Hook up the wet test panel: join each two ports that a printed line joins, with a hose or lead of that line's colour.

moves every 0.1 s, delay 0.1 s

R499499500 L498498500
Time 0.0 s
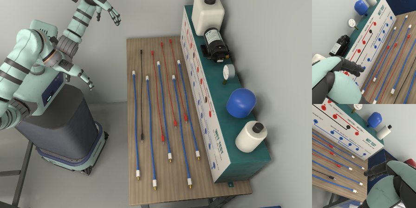C556 R429657378500600500595500468080t513490603i518589604m503590605e367645331 L445653468500600500405500532080t513510603i518411604m503410605e415658531

R498496500 L498496500
R497491500e497492501 L497491500e498493500
R496485500500500499500e494484502 L495485501500500499500e495486502
R494479501e492478502 L494480501e493479503
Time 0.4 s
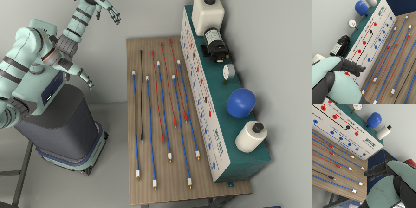C556 R429653378500600500595500468080t513490603i518589604m503590605e365641331 L445650469501600500405501532080t513510603i518411604m503410605e414655532

R495477501e493476503 L495477501e493476502
R498474500500500499500e493474505 L497473500e493473500
R500474499e494475506 L499473499e494474499
R500477499e495477505 L500477499500500499500e495477500
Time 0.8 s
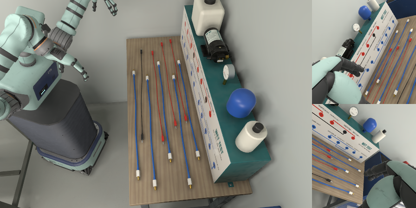C556 R427642379501600500595499468080t513490603i518589604m503590605e361630334 L443638469501600500405501532080t513510603i518411604m503410605e410643532

R500481499e496479503 L500481499e495479502
R499481500e496479503 L499481500e494478502
R498479500e496479503 L498479500e495478501
R498480500e496479503 L498479500e496478501
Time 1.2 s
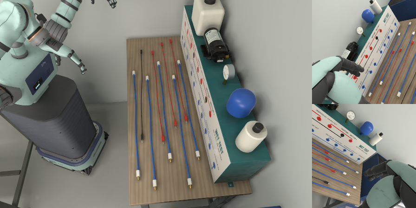C556 R428633378501600500595499468080t513490603i518589604m503590605e358620335 L443630469502600500405502532080t513510603i518411604m503410605e407633533

R499480499e496478503 L499479500e495478501
R500479499e497478504 L499479499e495477500
R500479499500500500500e497479504 L500479499e496478500
R499481499e497480503 L500481499e497479500
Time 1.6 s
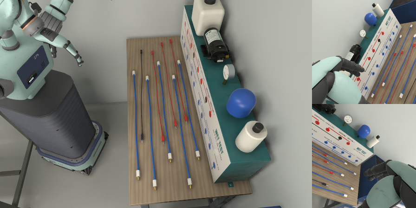C556 R428624378501600500595499468080t513490603i518589604m503590605e356610337 L444621469502600500405502532080t513510603i518411604m503410605e405623533

R499481499e497480503 L499481499e497479500
R500480499e497479504 L499479500500500500500e497478499
R500480500500500500500e498480504 L499479500e497479500
R499481500e498480503 L500481499e497479500
